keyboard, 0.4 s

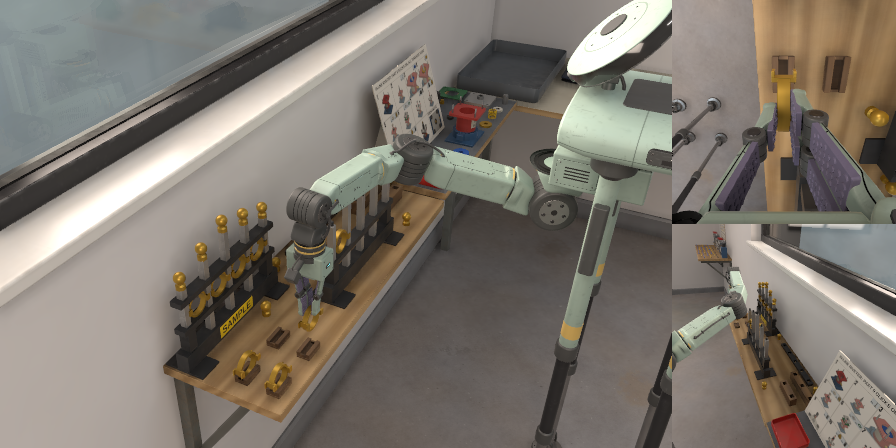R -54 974 1178, -1 100 0, -89 -1 46, 11. Base. Camera 1096, 0 55 84, 100 0 0

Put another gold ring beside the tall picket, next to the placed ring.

> d28 r63 w58 x11
